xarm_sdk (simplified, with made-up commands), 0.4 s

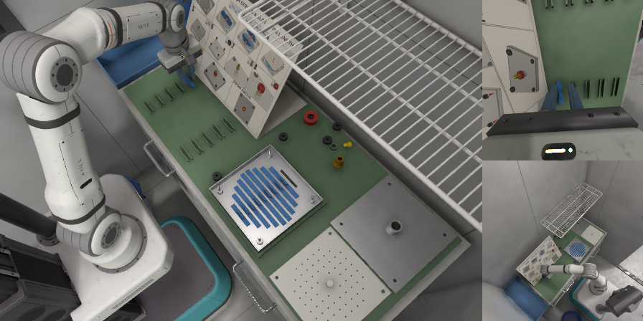R 492 252 79, 0 0 -100, -100 0 0, 22. Base. Camera 262 -434 868, 21 41 -89, 80 -60 -9
arm.set_servo_cartesian([491.8, 251.8, 78.9, -179.9, 0.0, -90.2])
arm.set_gripper_position(166)
base.move(0.0, 0.0, 0.0)

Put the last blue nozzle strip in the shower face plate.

arm.set_servo_cartesian([503.5, 287.9, 76.3, -179.8, 0.3, -90.2])
